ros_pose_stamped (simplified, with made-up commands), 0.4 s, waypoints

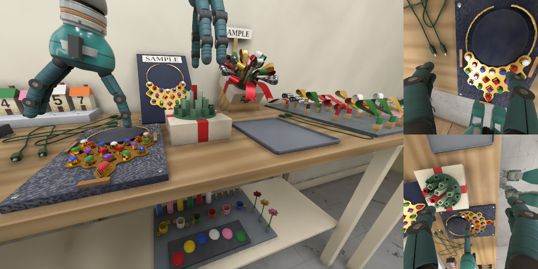R 494 -114 1039, 1 1 -100, -100 5 -1, 126, tips 0 -75 145, 12 74 146, -12 74 147. L 522 119 936, 0 25 -97, 2 -97 -25, 126, tips 0 75 145, 12 -74 147, -12 -74 147. Base. Head -16 23. Camera 193 -26 1009, 89 -26 -38, -28 -96 0
right_pose: {position: {x: 0.4937, y: -0.1143, z: 1.0395}, orientation: {x: -0.689, y: 0.724, z: 0.000, w: 0.004}}
right_gripper: {position: 0.1261}
right_thumb: {thumb_x: 0.0000, thumb_y: -0.0750, thumb_z: 0.1453}
right_index: {index_x: 0.0115, index_y: 0.0743, index_z: 0.1464}
right_middle: {middle_x: -0.0115, middle_y: 0.0739, middle_z: 0.1466}
left_pose: {position: {x: 0.5221, y: 0.1190, z: 0.9359}, orientation: {x: -0.992, y: -0.011, z: -0.001, w: 0.129}}
left_gripper: {position: 0.1261}
left_thumb: {thumb_x: 0.0000, thumb_y: 0.0751, thumb_z: 0.1453}
left_index: {index_x: 0.0115, index_y: -0.0741, index_z: 0.1465}
left_middle: {middle_x: -0.0115, middle_y: -0.0741, middle_z: 0.1465}
base: {forward: 0.0000, left: 0.0000, turn_left: 0.000}
head: {pan: -0.281, tilt: 0.393}

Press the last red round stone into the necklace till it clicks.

right_pose: {position: {x: 0.4937, y: -0.1142, z: 1.0391}, orientation: {x: -0.689, y: 0.724, z: 0.000, w: 0.003}}
right_thumb: {thumb_x: 0.0000, thumb_y: -0.0754, thumb_z: 0.1454}
right_index: {index_x: 0.0115, index_y: 0.0742, index_z: 0.1464}
right_middle: {middle_x: -0.0115, middle_y: 0.0745, middle_z: 0.1464}
left_pose: {position: {x: 0.5228, y: 0.1438, z: 0.9382}, orientation: {x: -0.992, y: -0.011, z: 0.000, w: 0.128}}
base: {forward: 0.0001, left: 0.0000, turn_left: 0.000}
